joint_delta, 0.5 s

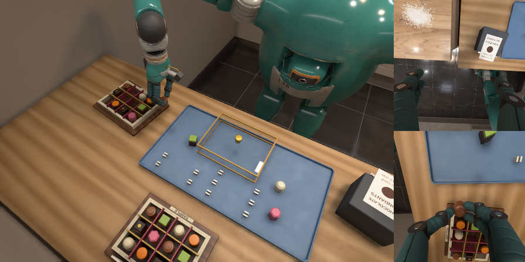R joints 94 103 -64 123 101 -82 42, 417 -352 83, 0 0 -100, 100 3 0, 16, tips 0 -18 145, 12 16 147, -12 15 146. L joints 115 119 -54 110 -61 115 -62, 341 440 295, 0 0 -100, 0 -100 0, 126, tips 0 75 145, 12 -74 147, -12 -74 147. Torso joints 365. Base. Camera 816 25 614, -51 -32 -80, -52 85 -1

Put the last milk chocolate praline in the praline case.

R457533496333518507241485t500506498i500496498m500495498 B500500500
